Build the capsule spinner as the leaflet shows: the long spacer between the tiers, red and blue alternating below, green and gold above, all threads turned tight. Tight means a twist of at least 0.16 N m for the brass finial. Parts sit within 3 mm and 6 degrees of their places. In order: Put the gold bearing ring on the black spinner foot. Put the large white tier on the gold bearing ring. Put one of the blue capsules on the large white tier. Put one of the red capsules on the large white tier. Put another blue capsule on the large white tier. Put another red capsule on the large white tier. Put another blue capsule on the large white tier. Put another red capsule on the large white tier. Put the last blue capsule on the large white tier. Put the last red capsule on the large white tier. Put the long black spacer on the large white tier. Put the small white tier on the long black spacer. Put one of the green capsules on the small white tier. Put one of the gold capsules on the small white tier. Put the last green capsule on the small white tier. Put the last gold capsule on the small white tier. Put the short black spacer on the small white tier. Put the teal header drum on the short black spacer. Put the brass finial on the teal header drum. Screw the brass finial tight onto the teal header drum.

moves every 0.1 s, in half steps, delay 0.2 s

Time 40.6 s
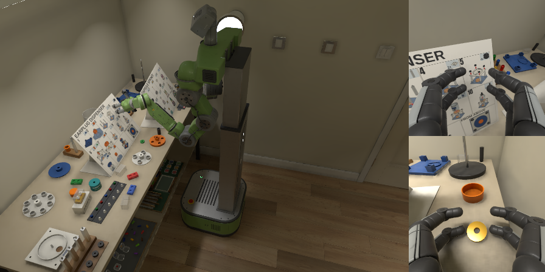C540 R445782746413547518520500598043t518470630i518530631m482529631r482470631e510746659 L375730597428545552559500581039t518528647i518472647m482472647r482528647e479748548

Rt500506500i500495500m500495500r500505500
Ri500495500
Ri500495500m500495500r500505500
Rt500502500i500495500m500495500r500505500
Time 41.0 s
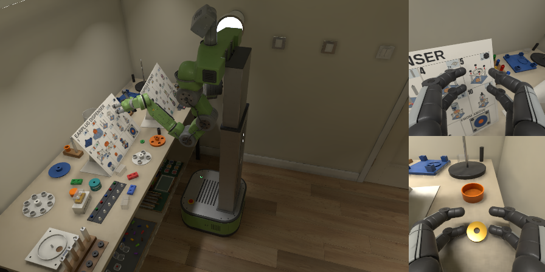C540 R445782746413547518520500598034t518475631i518526631m482526630r482474630e510746659 L375730597428545552559500581039t518528647i518472647m482472647r482528647e479748548

Ri500495500m500495500r500505500
Rt500502500i500495500m500500501r500500501
Rt500503500i500495500m500501500r500499500
Rt500503500i500495500
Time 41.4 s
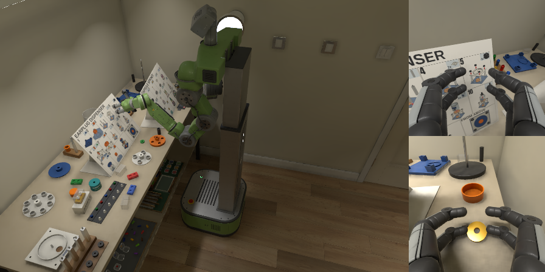C540 R445782746414547518520500598027t518477631i518520631m482524631r482476631e510746659 L375730597428545552559500581039t518528647i518472647m482472647r482528647e479748548

Rt500503500i500495500
Rt500503500i500495500
Rt500503500i500495500
Rt500503500i500495500
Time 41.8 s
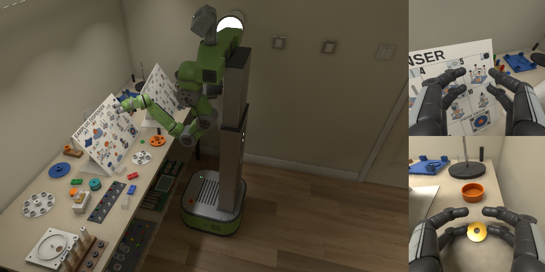C540 R445782747414547518520500598018t518481631i518515631m482524630r482475630e510746659 L375730597428545552559500581039t518528647i518472647m482472647r482528647e479748548

Rt500503500i500495500
Ri500495500
Rt500503500i500495500
Ri500495500
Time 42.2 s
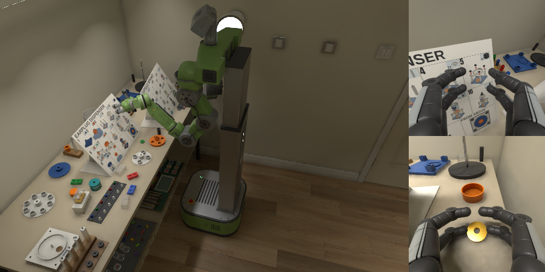C540 R445782747414547518520500598008t518484631i518509631m482524630r482475630e510746659 L375730597428545552559500581039t518528647i518472647m482472647r482528647e479748548

Rt500503500
hold
Rt500503500
hold
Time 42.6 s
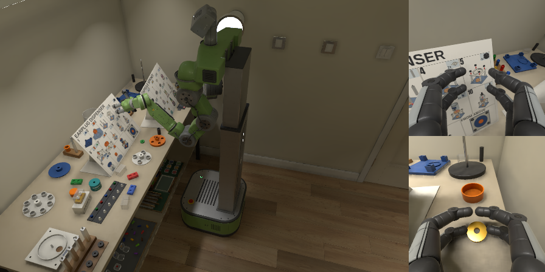C540 R445782747414547518520500598001t518487631i518504631m482524630r482475630e510746659 L375730597428545552559500581039t518528647i518472647m482472647r482528647e479748548

Rt500503500
Rt500503500
hold
Rt500503499
hold
Rt500503499
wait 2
Rt500503500
hold
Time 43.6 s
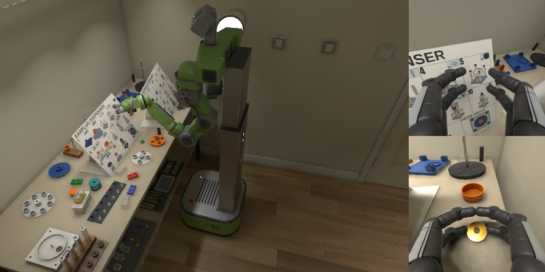C540 R445782747413547518520500598000t518493632i518506632m482524630r482475630e510746659 L375730597428545552559500581039t518528647i518472647m482472647r482528647e479748548

hold
Rt500499498i500496497m500498499r500502499
Rt500500498i500495497m500497499r500503499
Rm500496499r500504499
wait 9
Ri500497498
hold
hold
Rt500501498
Rt500501498
Rt500501499
hold
hold
hold
R502500498
R502496498
R502488498m500497499
R502478498i500498499
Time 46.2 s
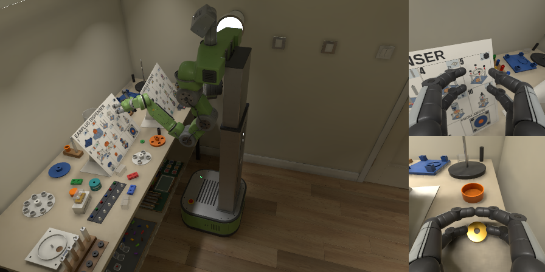C540 R445782746414547518520500598000t518491630i518504630m482524630r482476630e510746659 L375730597428545552559500581039t518528647i518472647m482472647r482528647e479748548

R502472498
R502470498
R502478498
R500488498
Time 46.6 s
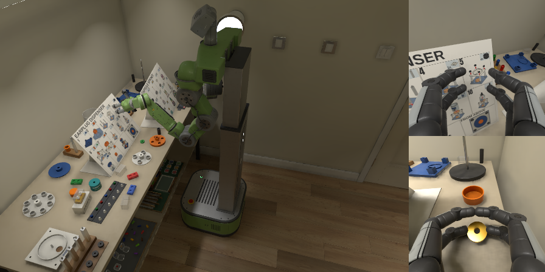C540 R445778746414547518520500598000t518491630i518504630m482524630r482476630e510745659 L375730597428545552559500581039t518528647i518472647m482472647r482528647e479748548

hold
hold
hold
hold
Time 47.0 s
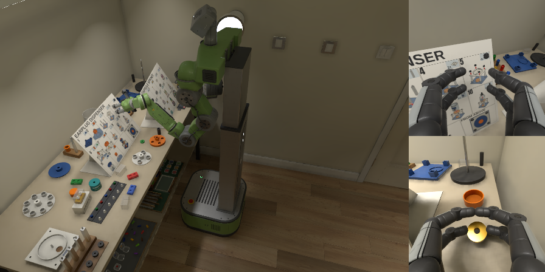C540 R445776746414547518520500598000t518491630i518504630m482524630r482476630e510744659 L375730597428545552559500581039t518528647i518472647m482472647r482528647e479748548

hold
hold
hold
hold
R502496498
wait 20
R490486500
R476472501500498500500
R456452501502494500500
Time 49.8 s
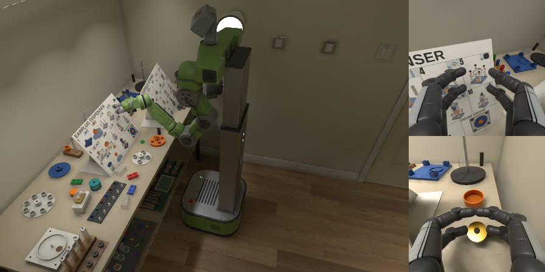C540 R445776746414547518520500598000t518491630i518504630m482524630r482476630e510744659 L375730597428545552559500581039t518528647i518472647m482472647r482528647e479748548

R440438501500494500500
R430426504500494500500
R428426504500492500500
R428424504502492500500
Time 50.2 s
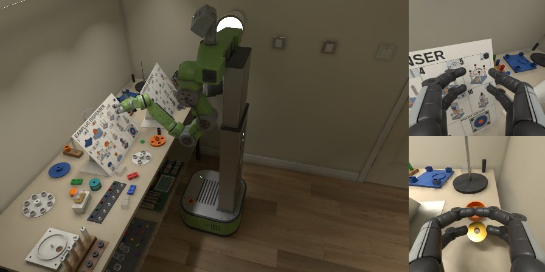C540 R434766747413547515517500599000t518491630i518504630m482524630r482476630e506741664 L375730597428545552559500581039t518528647i518472647m482472647r482528647e479748548

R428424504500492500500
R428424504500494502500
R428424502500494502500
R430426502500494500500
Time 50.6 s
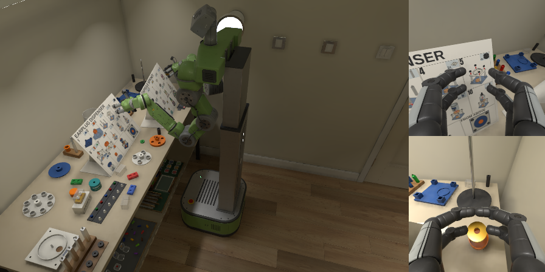C540 R419751748412547510511500599000t518491630i518504630m482524630r482476630e500735672 L375730597428545552559500581039t518528647i518472647m482472647r482528647e479748548

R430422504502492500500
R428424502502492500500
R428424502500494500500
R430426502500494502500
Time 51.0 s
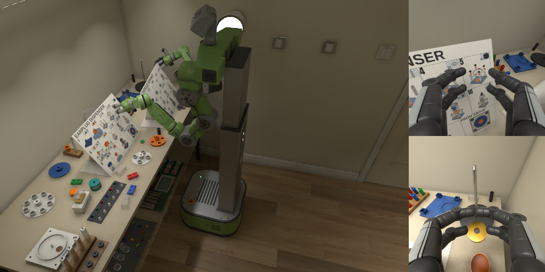C540 R403736749412547505506500600000t518491630i518504630m482524630r482476630e492726680 L375730597428545552559500581039t518528647i518472647m482472647r482528647e479748548

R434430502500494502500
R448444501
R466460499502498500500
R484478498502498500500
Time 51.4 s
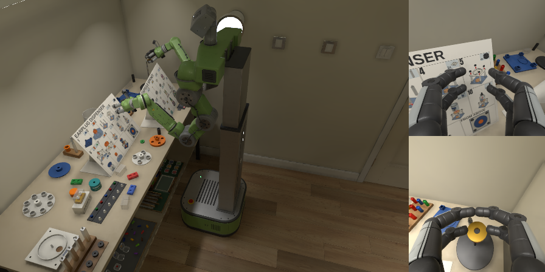C540 R389721749412547501501500600000t518491630i518504630m482522630r482478630e483716688 L375730597428545552559500581039t518528647i518472647m482472647r482528647e479748548

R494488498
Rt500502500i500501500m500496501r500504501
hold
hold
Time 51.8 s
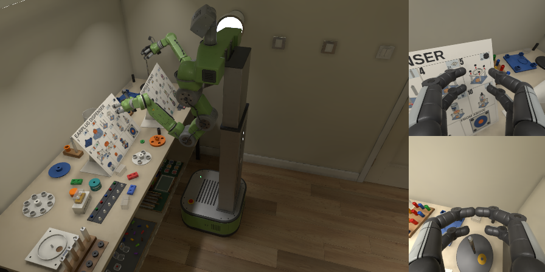C540 R385717750412547500500500600000t518491630i518504630m482521629r482479629e481714689 L375730597428545552559500581039t518528647i518472647m482472647r482528647e479748548

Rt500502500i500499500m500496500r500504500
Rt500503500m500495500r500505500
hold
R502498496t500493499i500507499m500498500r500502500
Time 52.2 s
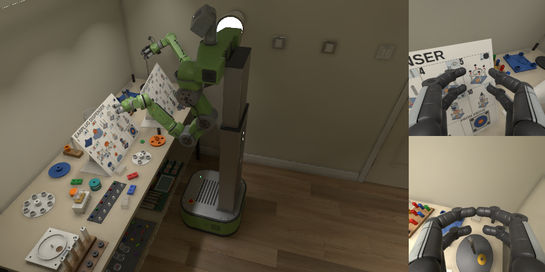C540 R385718750412547500500500600000t518493631i518506631m482516630r482484630e481714689 L375730597428545552559500581039t518528647i518472647m482472647r482528647e479748548

R500500490500504500500t500487500i500513499m500505500r500495500
R498502482500508500500t500483499i500518499m500512500r500489500
R495504476500512500500t500482501i500519500m500516500r500484500
R495506474500512500500
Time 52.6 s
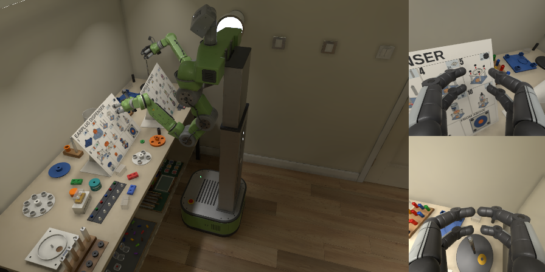C540 R385718749412547502502500600013t518485631i518514630m482515630r482484630e481716687 L375730597428545552559500581039t518528647i518472647m482472647r482528647e479748548

R496506480500508500500
R500510490
R500532498
R502558498t500501499
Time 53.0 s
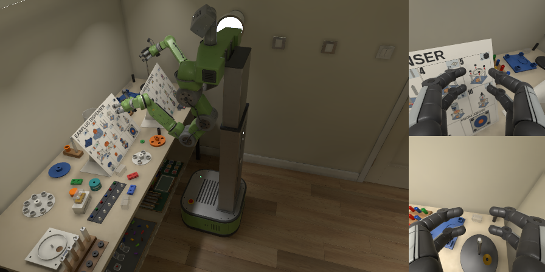C540 R384720745412547508509500600043t518470631i518529630m482529630r482471630e482719682 L375730597428545552559500581039t518528647i518472647m482472647r482528647e479748548

R502580498
R502588498
R502592498
R502590498
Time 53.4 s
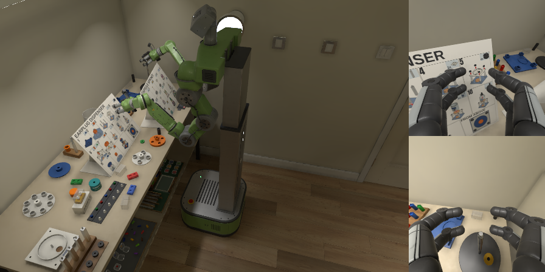C540 R384733745412547508509500600043t518470631i518530630m482530630r482470630e484725680 L375730597428545552559500581039t518528647i518472647m482472647r482528647e479748548

R502592498
R502592498
R502592498500502500500
R502590498
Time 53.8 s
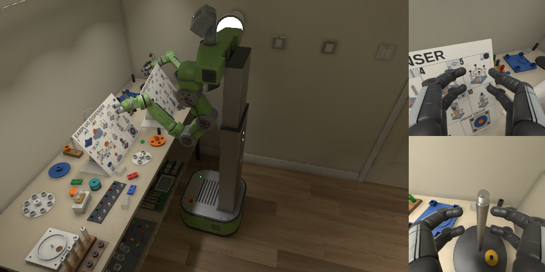C540 R384752745412547508509500600043t518470630i518530630m482530630r482470630e485732678 L375730597428545552559500581039t518528647i518472647m482472647r482528647e479748548

R500580496
R500568496
R502550498
R502534498
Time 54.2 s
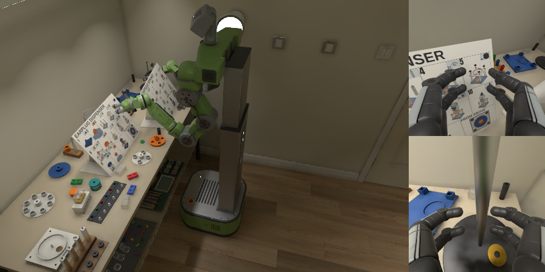C540 R384770745412547508509500600043t518470630i518530630m482530630r482470630e485737678 L375730597428545552559500581039t518528647i518472647m482472647r482528647e479748548

R502518498
R502510498
R506504498
R510500498
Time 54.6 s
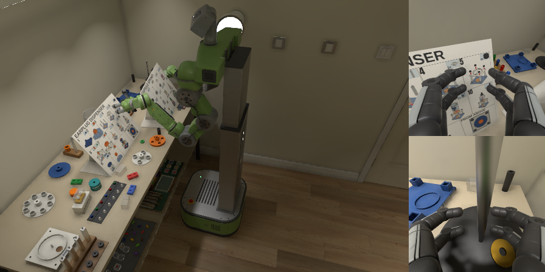C540 R384777745412547508509500600043t518470630i518530630m482530630r482470630e485738678 L375730597428545552559500581039t518528647i518472647m482472647r482528647e479748548

R516496498
R520498496
R524498495
R522496497
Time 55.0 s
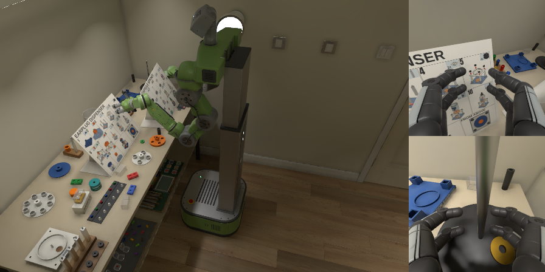C540 R386778745412547508510500600043t518470630i518530630m482530630r482470630e486739677 L375730597428545552559500581039t518528647i518472647m482472647r482528647e479748548

R518496498
R514492498
R510484498
R508476498
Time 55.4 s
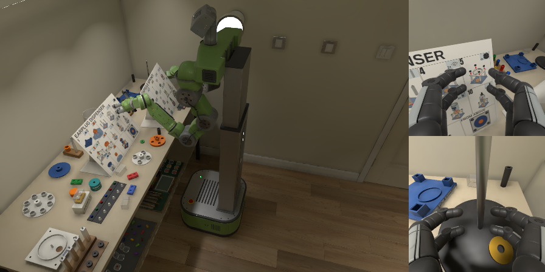C540 R390777745412547509510500600043t518470630i518530630m482530630r482470630e489740676 L375730597428545552559500581039t518528647i518472647m482472647r482528647e479748548

R516470496
R526468497
R532470505
R530476517
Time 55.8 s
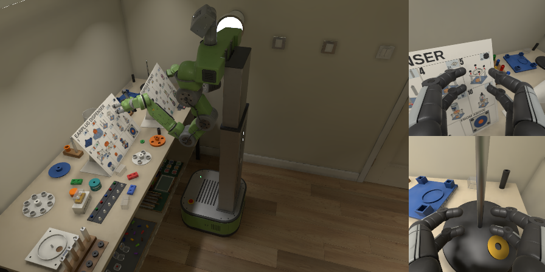C540 R393773744412547509510500600043t518470630i518530630m482530630r482470630e491739674 L375730597428545552559500581039t518528647i518472647m482472647r482528647e479748548

R525484531
R517492540
R509496534
R502496520
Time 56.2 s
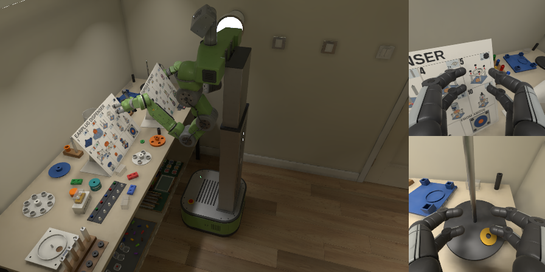C540 R398769749412547509510500600043t518470630i518530630m482530630r482470630e492737678 L375730597428545552559500581039t518528647i518472647m482472647r482528647e479748548

R498498508
hold
R500496498
hold
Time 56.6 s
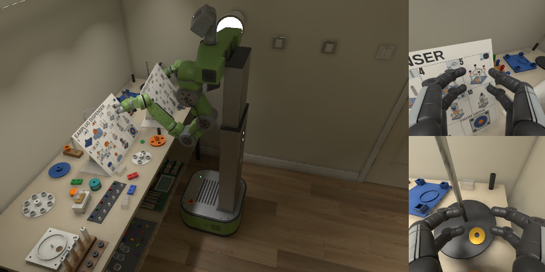C540 R398769753412547508509500600043t518470630i518530630m482530630r482470630e491736681 L375730597428545552559500581039t518528647i518472647m482472647r482528647e479748548

hold
R500504496
R500512496
R500524494
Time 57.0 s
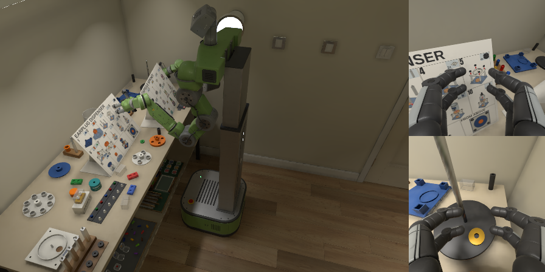C540 R398769753412547508510500600043t518470630i518530630m482530630r482470630e491736680 L375730597428545552559500581039t518528647i518472647m482472647r482528647e479748548

R500532496
R500536496
R500530498
R502518498
